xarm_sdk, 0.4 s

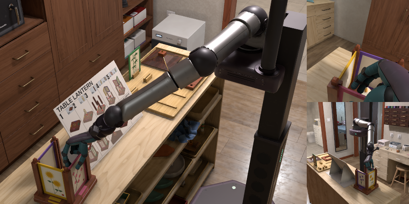R 440 698 1040, -2 47 -88, 98 18 7, 21, tips 15 29 124, 23 65 126, 7 65 125, -10 41 62, -22 39 56. Base. Camera -349 1528 2148, 39 -70 -60, -87 -49 0
arm.set_servo_cartesian([440.1, 697.5, 1040.4, 175.4, -27.4, 102.3])
arm.set_gripper_position(186)
arm.move_thumb(15.4, 28.7, 124.4)
arm.move_index(23.4, 64.7, 125.6)
arm.move_middle(6.7, 64.8, 125.3)
arm.move_ring(-9.9, 41.2, 62.0)
arm.move_little(-21.6, 39.0, 55.8)
base.move(0.0, 0.0, 0.0)

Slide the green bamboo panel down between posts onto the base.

arm.set_servo_cartesian([440.3, 693.7, 1052.5, 175.4, -27.4, 102.3])
arm.set_gripper_position(242)
arm.move_thumb(15.5, 25.8, 124.5)
arm.move_index(23.3, 68.7, 125.6)
arm.move_middle(6.7, 68.8, 125.3)
arm.move_ring(-9.9, 41.7, 64.5)
arm.move_little(-20.6, 39.0, 58.1)
base.move(0.0, 0.1, 0.0)
